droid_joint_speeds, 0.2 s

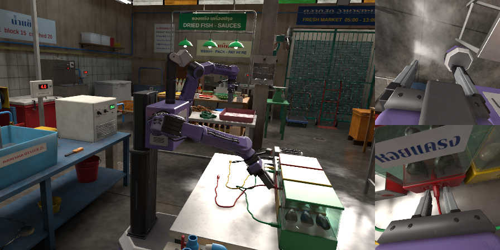R joints 118 60 49 100 53 50 43, 644 -338 851, 66 -3 -75, -4 -100 0, 30. L joints 167 -14 -51 98 50 -103 -20, 364 458 1112, 0 0 -100, 0 -100 0, 94. Torso joints 630. Base. Camera 539 -1496 1357, -24 95 -22, 97 25 5

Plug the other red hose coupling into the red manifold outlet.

[0.03, 0.02, 0.00, 0.04, -0.02, 0.02, 0.01, 0.60, 0.01, 0.00, -0.01, 0.01, -0.01, 0.00, -0.01, 0.00, 0.000, -0.001, 0.000, 0.00]
